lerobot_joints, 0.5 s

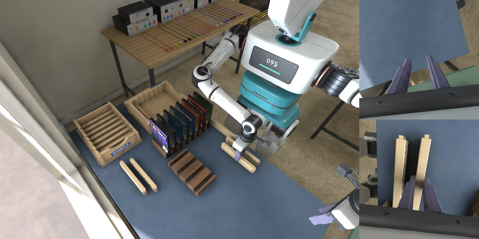R joints 79 -4 -102 87 -101 78 3, 358 94 791, 0 1 -100, 100 -1 0, 17. L joints 103 65 -93 78 -79 100 -89, 478 437 1008, -3 -13 -99, -98 22 0, 38. Torso joints 354. Base. Camera 917 279 1693, -43 -48 -77, -74 68 -1
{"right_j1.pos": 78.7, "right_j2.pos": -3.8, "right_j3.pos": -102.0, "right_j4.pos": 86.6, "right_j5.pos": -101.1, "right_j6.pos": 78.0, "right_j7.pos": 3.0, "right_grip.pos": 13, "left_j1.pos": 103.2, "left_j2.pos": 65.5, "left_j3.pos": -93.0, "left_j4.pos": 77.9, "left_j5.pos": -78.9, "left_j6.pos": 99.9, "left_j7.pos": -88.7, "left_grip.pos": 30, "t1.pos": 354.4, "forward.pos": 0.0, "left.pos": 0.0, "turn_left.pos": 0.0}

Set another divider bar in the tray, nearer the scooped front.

{"right_j1.pos": 84.1, "right_j2.pos": -2.8, "right_j3.pos": -97.0, "right_j4.pos": 90.3, "right_j5.pos": -96.1, "right_j6.pos": 83.1, "right_j7.pos": 4.1, "right_grip.pos": 0, "left_j1.pos": 103.2, "left_j2.pos": 65.5, "left_j3.pos": -93.0, "left_j4.pos": 77.9, "left_j5.pos": -78.9, "left_j6.pos": 99.9, "left_j7.pos": -88.6, "left_grip.pos": 30, "t1.pos": 354.5, "forward.pos": 0.0, "left.pos": 0.1, "turn_left.pos": 0.0}
